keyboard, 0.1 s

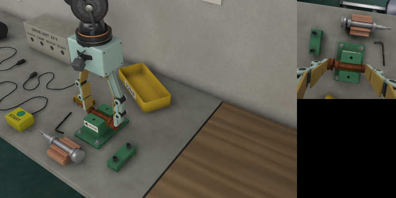R -132 599 691, 0 100 0, -82 0 58, 110. Camera 1482, 1 62 78, 100 -1 0

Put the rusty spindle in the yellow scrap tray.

> r10 x6
